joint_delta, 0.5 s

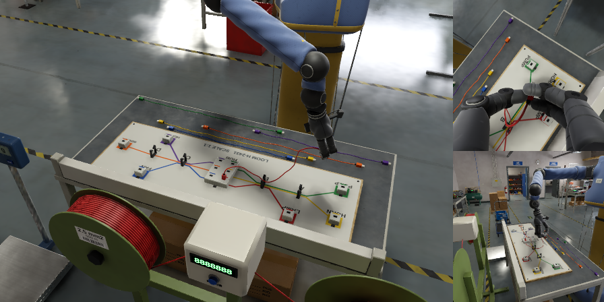R joints 90 21 -106 78 -65 21 132, 838 1 264, -18 29 -94, 95 31 -9, 0, tips 0 -13 160, 15 0 157, -15 15 162. Torso joints 926. Base. Camera 1975 -197 1184, -76 -10 -64, -13 99 0

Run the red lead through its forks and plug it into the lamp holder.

R522493521509474510516500t500509495i500499499m500483489 B500500500
